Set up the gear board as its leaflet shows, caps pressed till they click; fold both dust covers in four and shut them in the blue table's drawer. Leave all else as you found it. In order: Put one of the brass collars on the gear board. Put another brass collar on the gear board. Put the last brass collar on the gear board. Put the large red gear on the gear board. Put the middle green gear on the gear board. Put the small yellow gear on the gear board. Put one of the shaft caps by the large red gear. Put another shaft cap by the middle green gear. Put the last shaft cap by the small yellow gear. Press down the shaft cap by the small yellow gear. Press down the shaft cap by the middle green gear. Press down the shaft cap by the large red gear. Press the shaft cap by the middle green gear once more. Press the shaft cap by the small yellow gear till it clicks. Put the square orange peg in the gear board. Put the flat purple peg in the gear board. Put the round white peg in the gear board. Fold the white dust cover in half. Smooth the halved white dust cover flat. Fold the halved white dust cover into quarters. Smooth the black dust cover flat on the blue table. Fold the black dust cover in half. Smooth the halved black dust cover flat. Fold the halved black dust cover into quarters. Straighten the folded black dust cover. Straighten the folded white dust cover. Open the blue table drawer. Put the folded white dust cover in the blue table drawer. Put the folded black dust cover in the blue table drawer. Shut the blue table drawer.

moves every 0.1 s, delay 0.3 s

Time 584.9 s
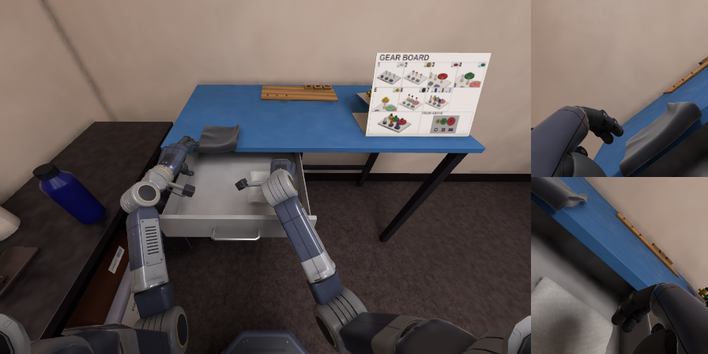C546 R508627370508592537501463593050t515514624i523579626m506579625r490540566l478539559e541630269 L438613381513570570488571431084t515503625i524404625m506404625r490459565l478461559e446633262 E500546

R480484506508487504500 L501501505
R480486507508487503500 L501500505500501500500
R478489508508487503500 L501500504
R476493509507487504500 L500500504500501500500
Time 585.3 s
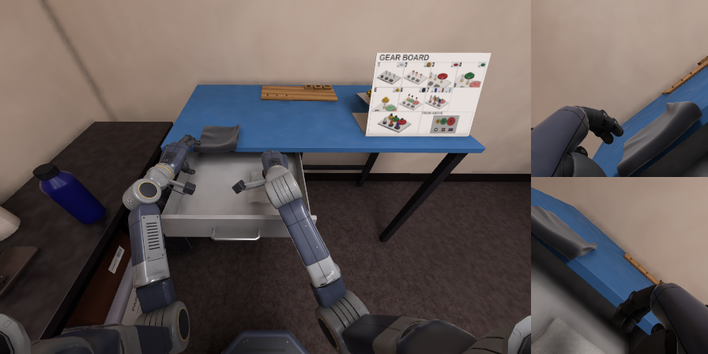C546 R498617372492586550484450585050t515514624i523579626m506579625r490540566l478539559e542630269 L438614383514570570487571431084t515503625i524404625m506404625r490459565l478461559e446632265 E500546

R475497511507487504500 L500501503
R475499514506488503500 L501501503
R475500516505490503500 L501500502
R476500517504491502500 L501499502500501501500
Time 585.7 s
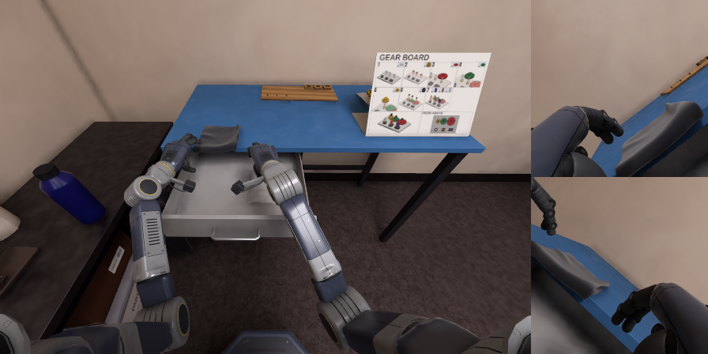C546 R488614376480581555472441576050t515514624i523579626m506579625r490540566l478539559e542628272 L438615385515571569486571431084t515503625i524404625m506404625r490459565l478461559e446631267 E500546

R478500517504492502500 L500499501
R480500515503493502500 L500500501
R486501511502495501500
R492500506501497501500
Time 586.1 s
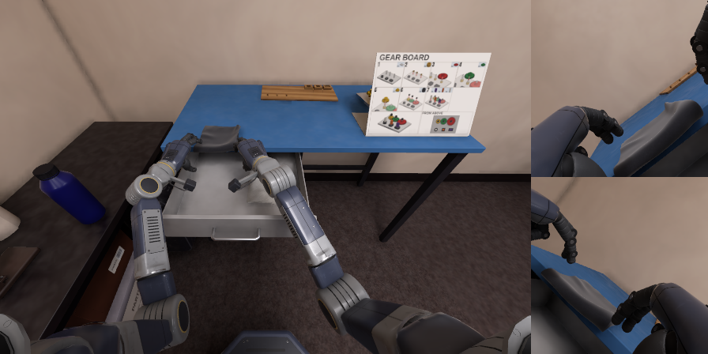C546 R477614384469576557463435566050t515514624i523579626m506579625r490540566l478539559e542624279 L438615387515571569485571431084t515503625i524404625m506404625r490459565l478461559e445631268 E500546

R497499502
hold
hold
R499500500t500499500i500502499m500502500 L501499501
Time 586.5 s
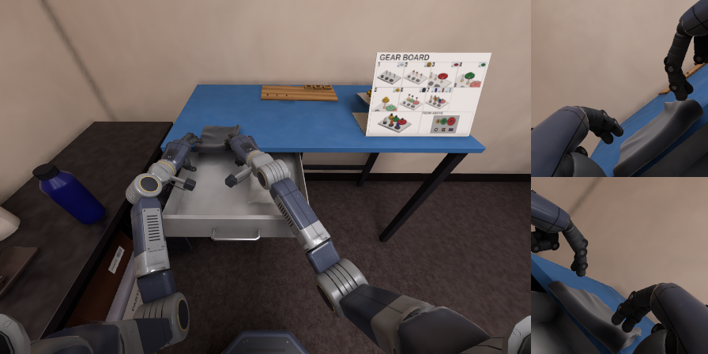C546 R471614388464574556460433562050t515514624i523579626m506579625r490540566l478539559e542622283 L438615387515571569485571431084t515503625i524404625m506404625r490459565l478461559e445631268 E500546

R498500502t500490500i500510499m500510500 L501499503
R497499506t500482500i500518500m500518500 L501499506
R496499509t500484500m500516500 L502499509
R495499510i500508500 L502499511
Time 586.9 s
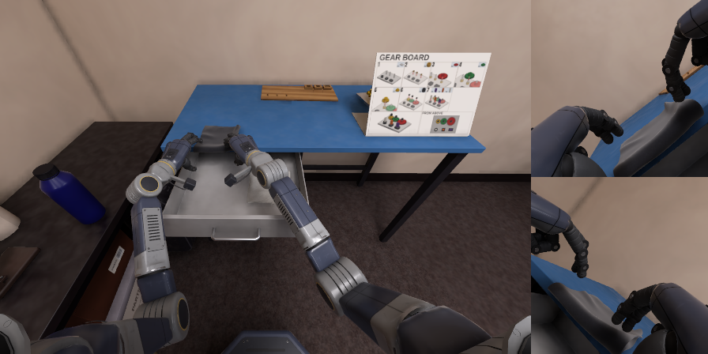C546 R470615389464574556460433562056t515511624i523583625m506583625r490540566l478539559e541621284 L438615388515571569485571431084t515503625i524404625m506404625r490459565l478461559e445631268 E500546

R495499510 L502499511
R495499510 L502499511
R494499510 L503500511
R494500510 L503500511
